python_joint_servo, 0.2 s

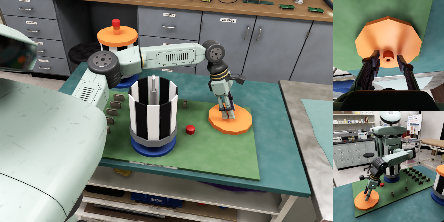R joints -10 105 91 74 61 72 36, 746 -383 56, -7 -42 -91, 99 -15 0, 46. Torso joints 603. Base. Camera -50 -342 693, 73 19 -65, 28 -96 3
arm.servo_j([-0.180, 1.830, 1.595, 1.299, 1.060, 1.260, 0.634])
arm.gripper.move(0.046)
torso.move(0.603)
base.move(0.000, 0.000, 0.000)

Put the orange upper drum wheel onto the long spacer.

arm.gripper.move(0.006)
